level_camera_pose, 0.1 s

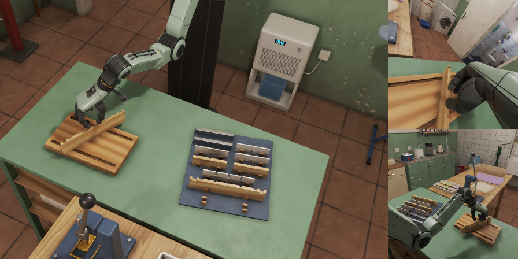R -299 1214 1015, 0 100 -1, -94 0 -35, 22, tips 19 35 149, 31 77 150, 8 77 150, -13 48 80. Base. Camera 1333, 6 77 63, 100 -7 0
R425804504500600499406500465022t500500500i500500500m500500500r500500500 B500500500

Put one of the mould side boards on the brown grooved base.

R425803504500600499402500479023i500501500
